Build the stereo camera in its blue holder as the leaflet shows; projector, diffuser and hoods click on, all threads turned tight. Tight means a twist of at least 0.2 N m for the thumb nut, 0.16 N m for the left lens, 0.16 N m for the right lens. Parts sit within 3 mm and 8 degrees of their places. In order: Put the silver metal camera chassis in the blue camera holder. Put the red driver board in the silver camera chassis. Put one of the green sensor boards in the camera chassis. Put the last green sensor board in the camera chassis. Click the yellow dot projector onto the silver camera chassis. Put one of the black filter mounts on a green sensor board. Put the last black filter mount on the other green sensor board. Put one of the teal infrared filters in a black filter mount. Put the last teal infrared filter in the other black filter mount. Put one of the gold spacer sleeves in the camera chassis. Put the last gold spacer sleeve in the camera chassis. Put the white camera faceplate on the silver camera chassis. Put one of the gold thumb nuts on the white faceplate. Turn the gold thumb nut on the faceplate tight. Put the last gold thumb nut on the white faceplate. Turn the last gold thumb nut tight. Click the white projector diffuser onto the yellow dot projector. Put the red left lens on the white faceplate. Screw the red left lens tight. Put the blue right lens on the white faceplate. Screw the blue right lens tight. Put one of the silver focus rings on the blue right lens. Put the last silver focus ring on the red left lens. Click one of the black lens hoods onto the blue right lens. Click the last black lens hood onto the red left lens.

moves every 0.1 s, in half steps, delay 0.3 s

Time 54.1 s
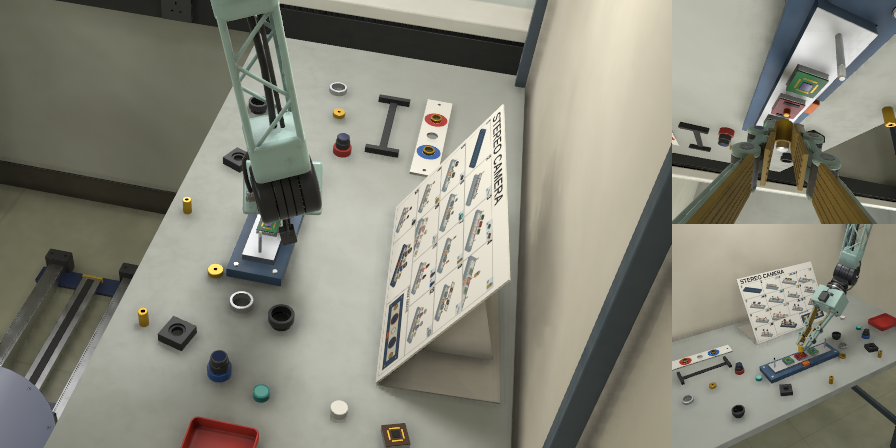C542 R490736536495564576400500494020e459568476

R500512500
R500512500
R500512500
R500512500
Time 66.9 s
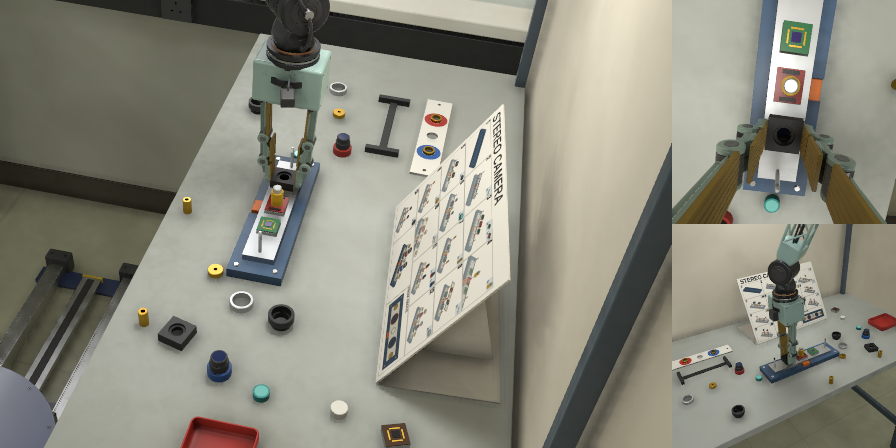C542 R492741556499600497402500520042e440554537

hold
hold
hold
R497510500
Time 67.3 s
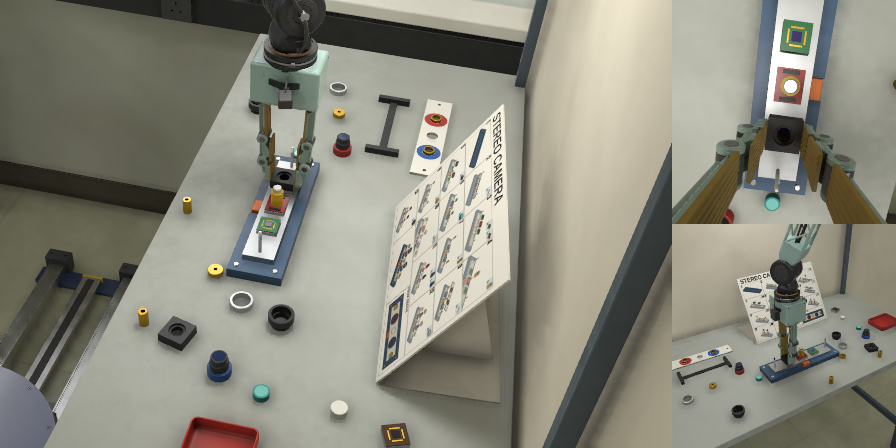C542 R492741556500600499402500519042e439553536

hold
R500508500
R500506500
R499506499
R496506498
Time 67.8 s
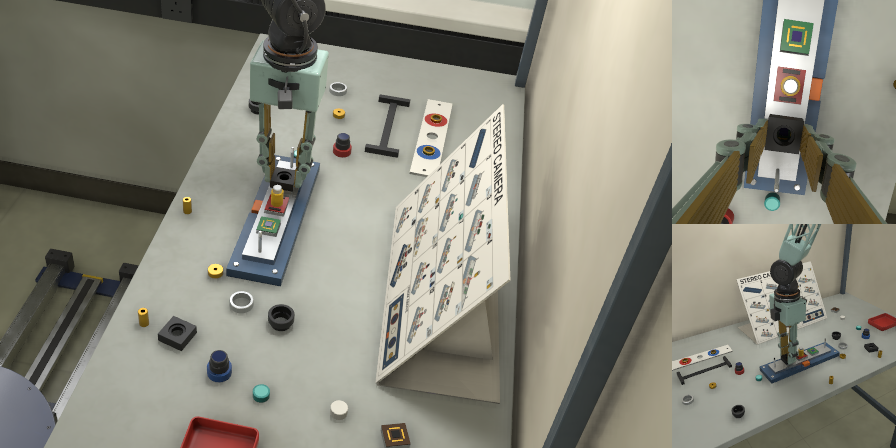C542 R492741556500600499402500519042e439553536

R497506500
R497506503
hold
R500506503
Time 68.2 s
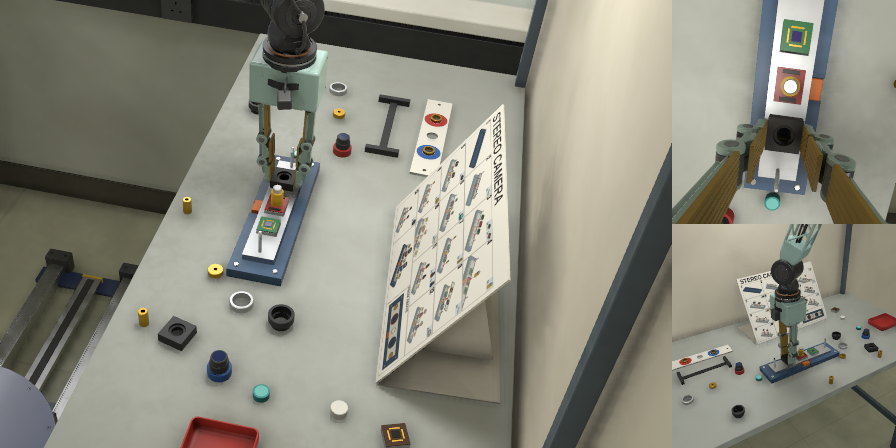C542 R492741556500600499402501519042e439553536

hold
R500506503
R501504501
R503506500
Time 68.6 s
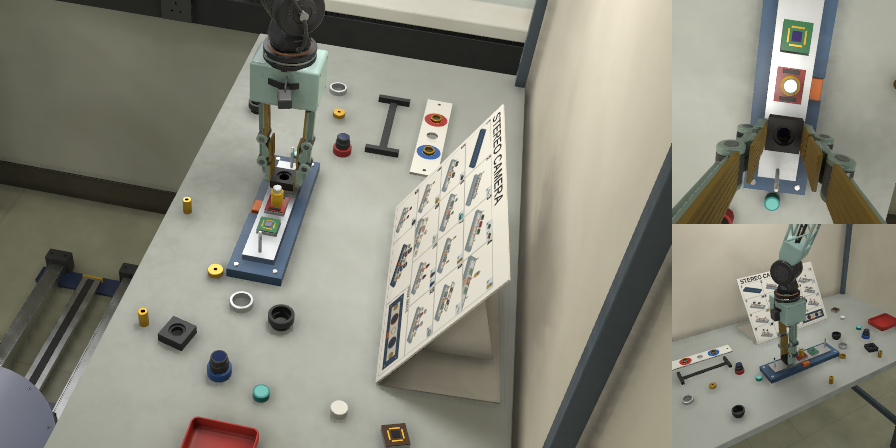C542 R492741556500600499402500519042e439553537

hold
R501506499
R502504496
R500504494
R499506496
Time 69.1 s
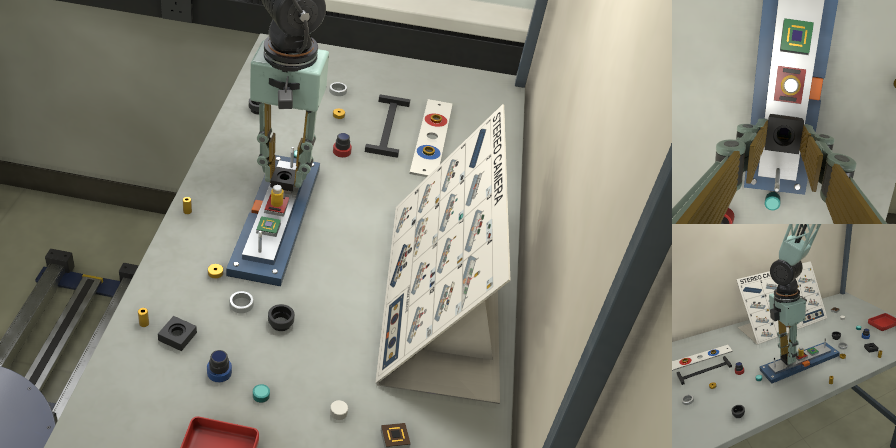C542 R492741556500600499402500519042e439553536

hold
R496506498
R496506501
R496504504
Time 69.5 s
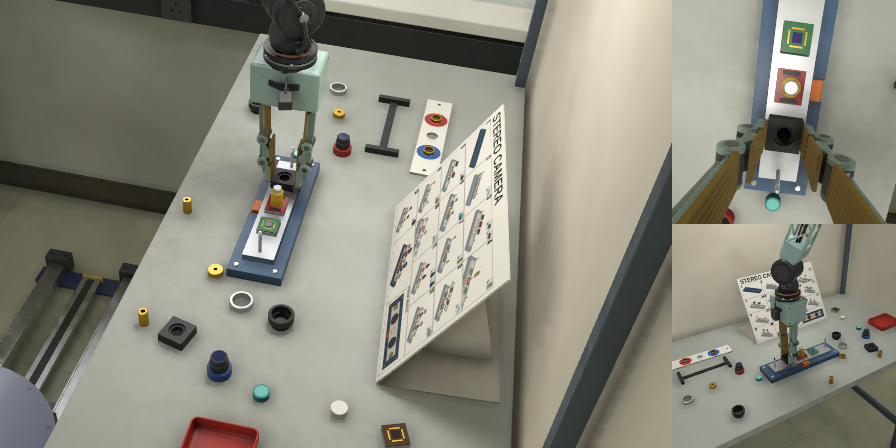C542 R492741555500600499402500519042e439553536

R497502500
R500502497
R500506497501500499500
R501504499503500497500
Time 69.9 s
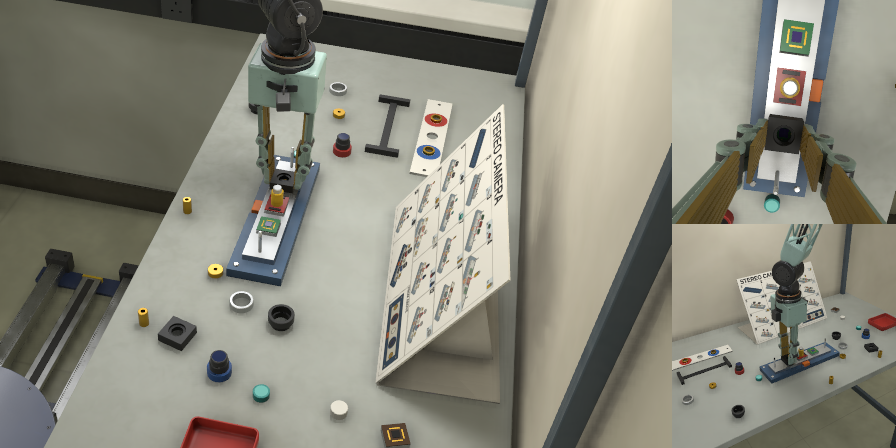C542 R492741555501600499402501519042e439553536

R501504499502500496500
R503506500503500497500
R501508501
R503508500503500497500
